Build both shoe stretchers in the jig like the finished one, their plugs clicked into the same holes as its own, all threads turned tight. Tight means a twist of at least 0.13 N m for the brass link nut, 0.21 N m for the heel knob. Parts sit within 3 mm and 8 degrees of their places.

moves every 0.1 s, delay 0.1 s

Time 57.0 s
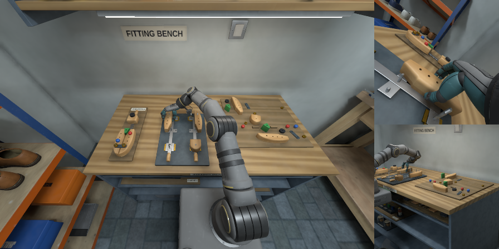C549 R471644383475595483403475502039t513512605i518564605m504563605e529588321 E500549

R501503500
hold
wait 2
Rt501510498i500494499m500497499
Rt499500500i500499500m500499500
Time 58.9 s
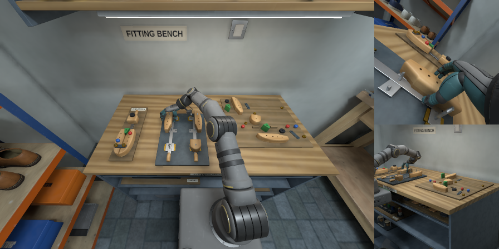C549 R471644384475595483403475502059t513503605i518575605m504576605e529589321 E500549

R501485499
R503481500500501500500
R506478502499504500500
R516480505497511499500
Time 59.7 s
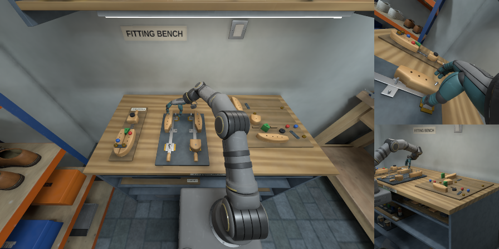C549 R482634387472595484408478531059t513503605i518575605m504576605e534578316 E500549

R553496517491539497500
R554497517492540498500
R554497517492540498500
R553498516493540498500
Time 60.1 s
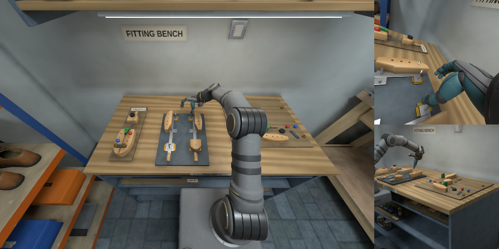C549 R501633393468594488434487574059t513503605i518575605m504576605e539568309 E500549

R553498516493540499500
R553499517494540499500
R554499517495540500500
R553500517496540500500
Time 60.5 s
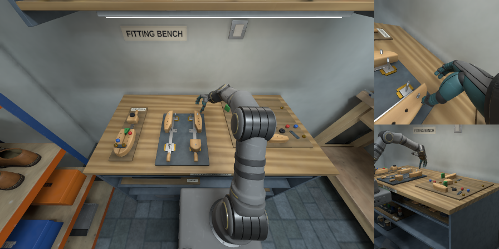C549 R520632400465594497479495598059t513503605i518575605m504576605e540563304 E500549

R553500516497540501500
R552500516498540501500
R552501516498540502500e478508507
R552502516499541502500
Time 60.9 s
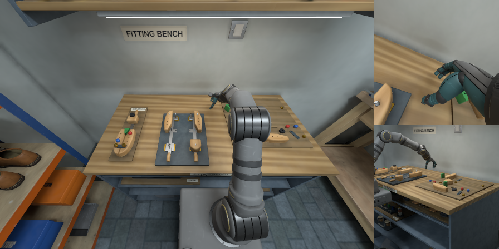C549 R540632406466593511529499596059t513503605i518575605m504576605e537562303 E500549

R552503516501541502500
R552502516502541502500
R551502517503540502500
R550503517504540502500
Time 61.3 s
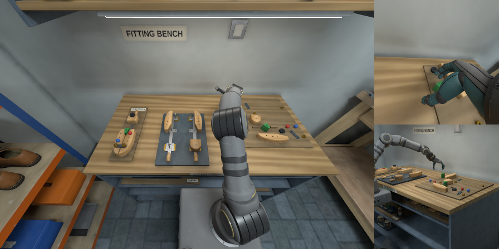C549 R559633412472592528573501569059t513503605i518575605m504576605e528568308 E500549

R550505517505540502500
R546506515506538502500
R541507514506534501500
R532508511506527501500
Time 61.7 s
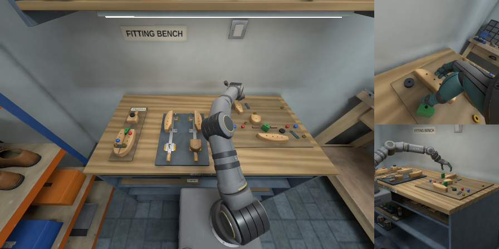C549 R578634418488589544597501526059t513503605i518575605m504576605e524583317 E500549

R523509507504519501500
R513507504503511501500
R506504502
hold
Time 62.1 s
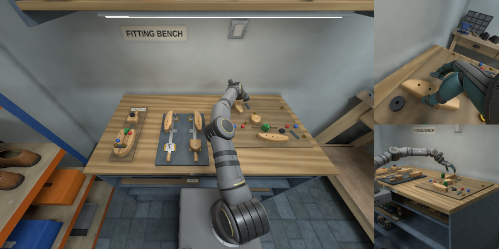C549 R586637421497586550600501504059t513503605i518575605m504576605e528594323 E500549

hold
hold
R500505500500500499500
R500511500
R500517501499500499500
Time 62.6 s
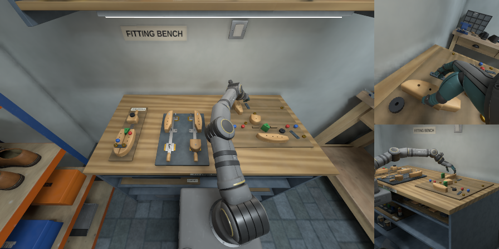C549 R586638422498586550600500503059t513503605i518575605m504576605e529595323 E500549

R500518500
R500516500
R500511500
R500506500
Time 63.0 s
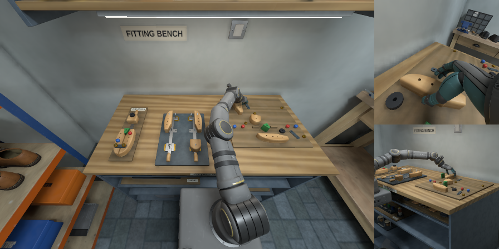C549 R586644422499587550600500503059t513503605i518575605m504576605e528598324 E500549

hold
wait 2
Rt500502500i500497500m500497500
Rt500504500i500495500m500495500
Rt500504500
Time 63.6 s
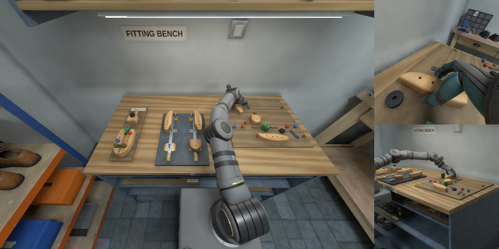C549 R586645422499587550600500503059t513504605i518575605m504575605e528599324 E500549

Rt500504500i500495500m500495500
Rt500504500i500495500m500495500
Rt500504500i500495500m500495500
Rt500504500i500495500m500495500
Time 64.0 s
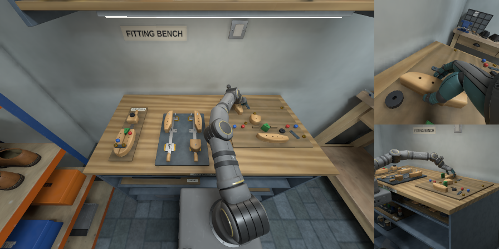C549 R586645422499587550600500503048t513508605i518568605m504569605e528599324 E500549

Rt500504500i500495500m500495500
Rt500504500i500495500m499500500
Ri500498500m500499500
Rt500511499i499494499m500497499
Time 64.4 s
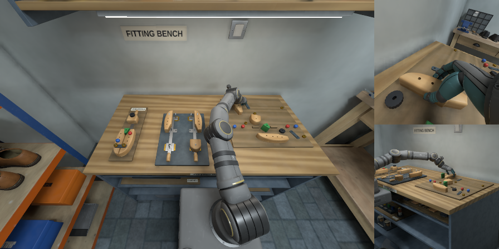C549 R586645422499587550600500503041t513511605i518564606m503565606e528599324 E500549

Rt501518497i499490498m500494498
Rt501520496i499488497m500493498
R501497500t501520496i500486497m500492498
R501494500
R501489500
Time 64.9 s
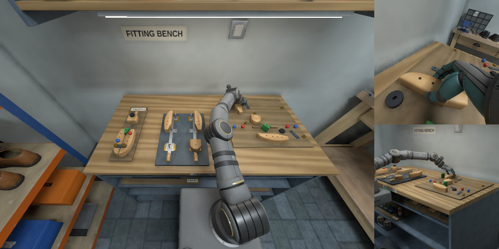C549 R586645422499587550600500503038t513513605i518563605m503564605e528599324 E500549

R499485499t502520496
R493478497
R484472494
R467468487500501500500
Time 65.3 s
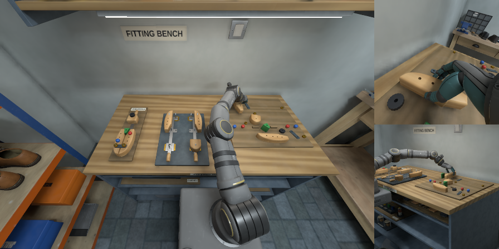C549 R585640421499587550600500503038t513513605i518563605m503564605e528596323 E500549

R451470481e455479480
R438475477500501500500
R433480475
R431485474500501500500
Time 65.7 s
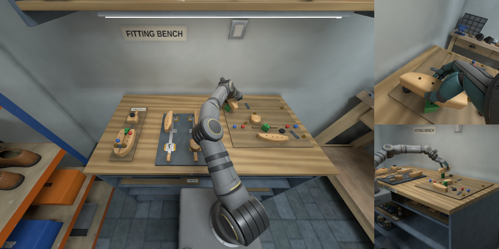C549 R570630416499587550600500503038t513513605i518563605m503564605e514589317 E500549

R430489473
R430492474
R429493474499501500500
R429495474
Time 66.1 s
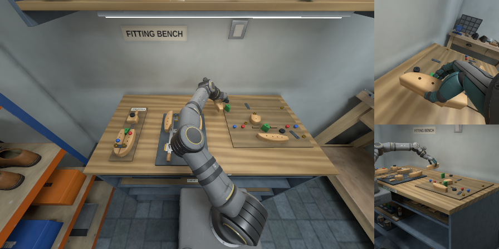C549 R544626406499586550600500502038t513513605i518563605m503564605e498585304 E500549

R429496474499502500500e472509469
R429498473
R429500474500501500500
R429502474
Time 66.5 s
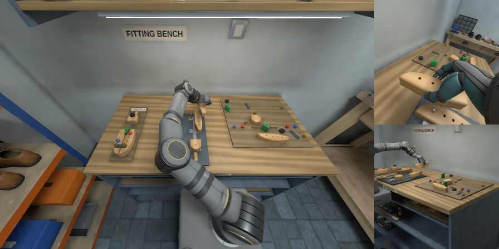C549 R518624397500587550600500500038t513513605i518563605m503564605e487587293 E500549

R431504474500501500500
R438505477
R447508480
R463509486
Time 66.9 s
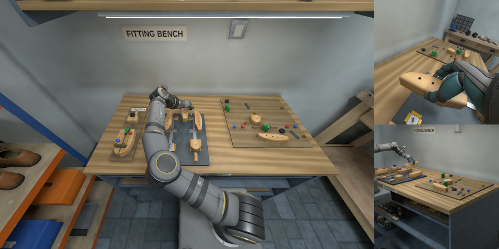C549 R493625388501586550600499499038t513513605i518563605m503564605e481591285 E500549

R477509491
R490506497
hold
hold
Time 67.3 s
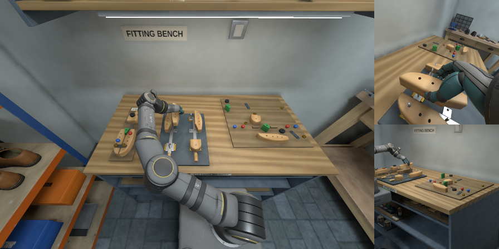C549 R482628384501587550600499499038t513513605i518563605m503564605e480594284 E500549

hold
R503502499498500500500
R504505498
R503506498498500500500
R502505499
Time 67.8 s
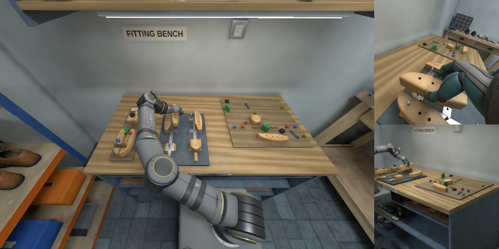C549 R483630383501587549600499499038t513513605i518563605m503564605e480594284 E500549

hold
R502501500
hold
R502500500
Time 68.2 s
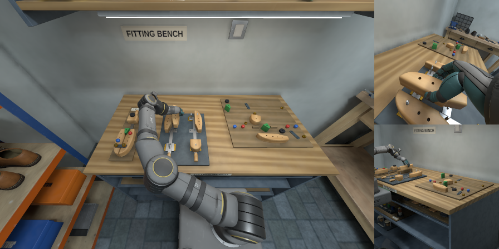C549 R483631383501588548600499499038t513513605i518563605m503564605e480594284 E500549

R501500501
R500500501
hold
R500501500
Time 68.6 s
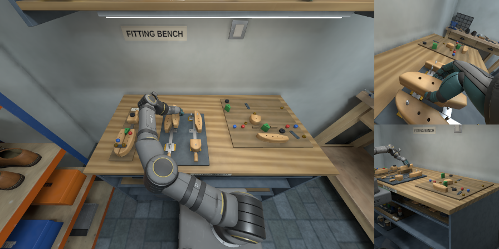C549 R483631383501588548600499499038t513513605i518563605m503564605e480594284 E500549

hold
R501501500t503520496i499487497m500493499
hold
hold
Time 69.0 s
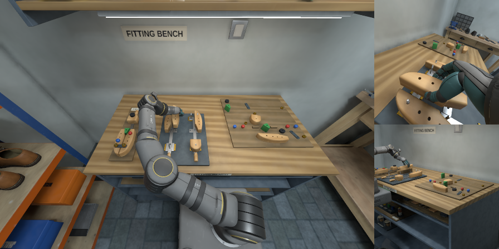C549 R483632383501588548600499499038t513513605i518563605m503564605e480594284 E500549

hold
hold
R501501500499499500500
R502503500498498499500
R502505500499498499500
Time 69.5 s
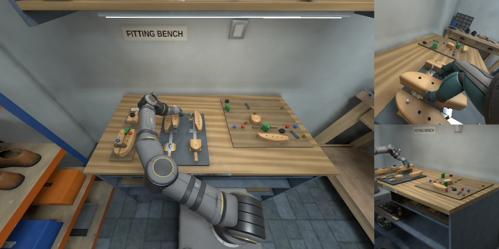C549 R483632383501588548600499499038t514513605i518563605m503564606e480594284 E500549

R501505500
R501505500500499500500
R501505500t500521495
R501505500
